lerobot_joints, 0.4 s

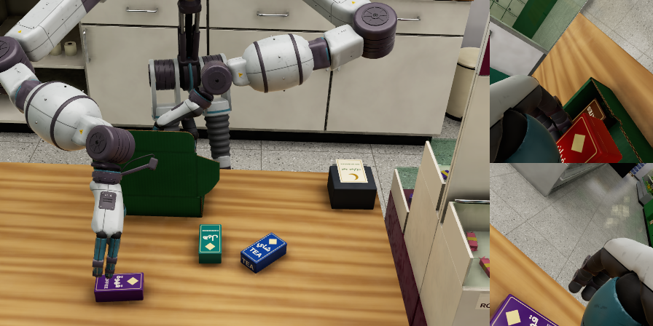R joints 72 47 -68 87 35 -69 52, 820 -341 125, -3 -15 -99, 98 -19 0, 85, tips 22 5 154, 30 110 155, 6 111 155. L joints 91 30 -104 121 53 -41 -5, 477 -136 134, 34 -6 -94, 21 98 1, 53, tips 22 -21 153, 29 -94 154, 6 -95 155. Torso joints 539. Base. Camera 1943 -324 1152, -79 21 -58, 24 97 2
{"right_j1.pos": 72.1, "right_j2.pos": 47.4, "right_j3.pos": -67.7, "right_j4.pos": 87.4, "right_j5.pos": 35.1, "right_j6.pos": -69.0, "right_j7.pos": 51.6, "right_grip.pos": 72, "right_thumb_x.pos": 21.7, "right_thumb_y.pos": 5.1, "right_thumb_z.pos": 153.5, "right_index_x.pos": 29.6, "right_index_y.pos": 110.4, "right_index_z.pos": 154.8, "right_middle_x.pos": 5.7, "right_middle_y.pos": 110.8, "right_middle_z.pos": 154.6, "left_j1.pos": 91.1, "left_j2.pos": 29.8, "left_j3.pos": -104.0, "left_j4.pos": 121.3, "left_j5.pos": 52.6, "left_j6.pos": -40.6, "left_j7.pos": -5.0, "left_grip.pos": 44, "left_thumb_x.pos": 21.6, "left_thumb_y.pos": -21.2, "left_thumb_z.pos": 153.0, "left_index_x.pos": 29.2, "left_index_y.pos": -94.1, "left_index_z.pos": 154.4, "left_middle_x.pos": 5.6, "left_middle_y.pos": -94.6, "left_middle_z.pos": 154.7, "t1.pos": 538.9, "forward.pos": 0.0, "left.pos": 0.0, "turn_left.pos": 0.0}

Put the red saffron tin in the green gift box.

{"right_j1.pos": 72.2, "right_j2.pos": 47.4, "right_j3.pos": -67.7, "right_j4.pos": 87.6, "right_j5.pos": 35.1, "right_j6.pos": -69.0, "right_j7.pos": 51.6, "right_grip.pos": 71, "right_thumb_x.pos": 21.7, "right_thumb_y.pos": 5.1, "right_thumb_z.pos": 153.5, "right_index_x.pos": 29.6, "right_index_y.pos": 110.6, "right_index_z.pos": 154.8, "right_middle_x.pos": 5.8, "right_middle_y.pos": 110.4, "right_middle_z.pos": 154.6, "left_j1.pos": 92.1, "left_j2.pos": 28.5, "left_j3.pos": -105.2, "left_j4.pos": 119.9, "left_j5.pos": 55.3, "left_j6.pos": -38.5, "left_j7.pos": -8.0, "left_grip.pos": 32, "left_thumb_x.pos": 22.0, "left_thumb_y.pos": -39.2, "left_thumb_z.pos": 150.0, "left_index_x.pos": 29.2, "left_index_y.pos": -83.2, "left_index_z.pos": 152.5, "left_middle_x.pos": 6.0, "left_middle_y.pos": -88.6, "left_middle_z.pos": 153.4, "t1.pos": 538.1, "forward.pos": 0.0, "left.pos": 0.0, "turn_left.pos": 0.0}
